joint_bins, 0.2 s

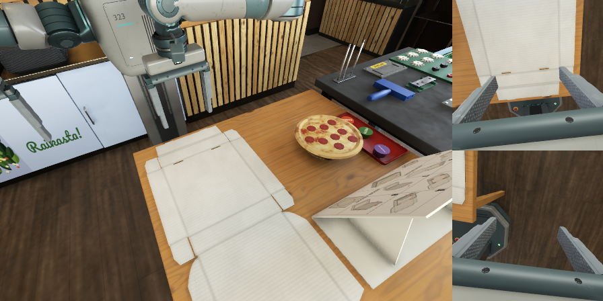R joints 136 72 -123 124 107 -92 49, 442 -412 240, -1 0 -100, -1 -100 0, 115. L joints 97 15 -82 102 -82 98 -92, 535 -17 224, 0 0 -100, -1 -100 0, 116. Torso joints 663. Base. Camera 1011 -139 571, -63 30 -72, 49 87 -6

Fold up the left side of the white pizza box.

112 107 132 123 127 145 141 217 125 135 125 126 124 125 116 221 128 128 128 128
